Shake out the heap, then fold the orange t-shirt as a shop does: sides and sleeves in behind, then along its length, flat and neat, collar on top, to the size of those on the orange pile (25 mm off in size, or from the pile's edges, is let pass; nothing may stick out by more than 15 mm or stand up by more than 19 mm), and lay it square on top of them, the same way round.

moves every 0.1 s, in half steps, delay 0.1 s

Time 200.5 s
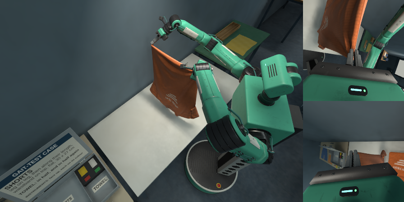C555 R490683503425565489538557573003e609701519 L559683428511571569543434562004e554621300

R481538484498510499500 L481540484499506504500e473526501
R472538474498510499500 L472538474499506504500e468532488
R469538469498510499500 L468538467499506504500e466534482
R468538467498510499500 L468540465499508504500e468534480
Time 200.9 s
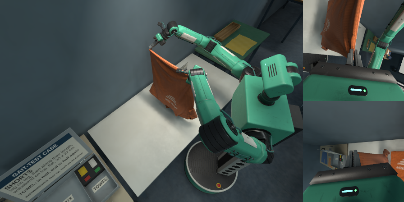C555 R485692500425566493544558569003e605704517 L554692426512572568548436560004e548627298

R471538468498508499500 L470540467499506504500e472534481
R475538469498508501500 L473538468499504504500e473534478
R475538467498508501500 L475538467499506504500e473536476
R472536464498508501500 L472538464499506502500
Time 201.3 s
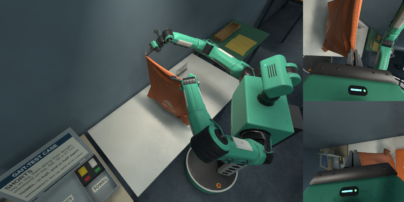C555 R478702494425566497549559564003e600707514 L547701419512573567553438558004e543634293

R471538460498508499500 L469538461499504502500
R470538458498508499500 L468538459499504504500
R470536458499508498500 L468538459499506504500
R471536460500508500500 L471538460499506504500
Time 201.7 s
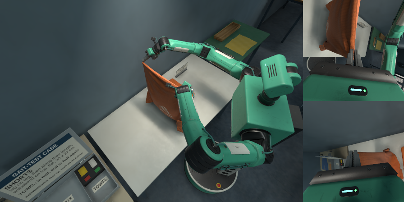C555 R471711486426567500554559560003e594711509 L540710411513574566556439556004e538642286

R471536462498508501500 L471538460499506504500
R471538462498508499500 L471538460499506504500
R473538460498508499500 L469538461
R473538462498508501500 L471538460499504502500
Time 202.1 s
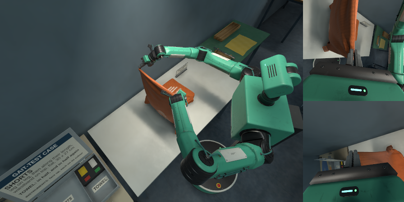C555 R463720477427568503558560556003e587714503 L532719403514574566560441554004e535650278

R472538464498508501500 L471540462499506504500
R472536466498508501500 L472538464499506504500
R474538464498508499500 L472538464499504504500
R474536465498506499500 L474536465499504504500
